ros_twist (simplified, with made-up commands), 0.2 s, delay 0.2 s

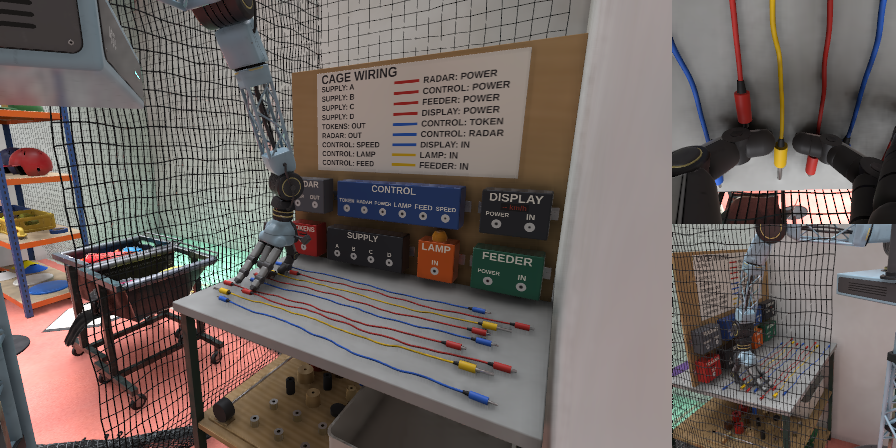R 455 529 4, -12 8 -99, -82 -57 5, 17, tips 0 -21 157, 30 122 159, 0 19 160, -30 122 159. Base. Camera 228 -479 390, 38 90 -22, 92 -39 0

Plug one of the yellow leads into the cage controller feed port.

twist: {linear: {x: 0.000, y: 0.000, z: 0.000}, angular: {x: 0.00, y: 0.00, z: 0.00}}
gripper: {position: 0.008}
thumb: {thumb_x: 0.000, thumb_y: 0.021, thumb_z: 0.000}
index: {index_x: 0.000, index_y: 0.000, index_z: 0.000}
middle: {middle_x: 0.000, middle_y: -0.015, middle_z: 0.000}
ring: {ring_x: 0.000, ring_y: 0.000, ring_z: 0.000}
cmd_vel: {linear: {x: 0.000, y: 0.000}, angular: {z: 0.00}}
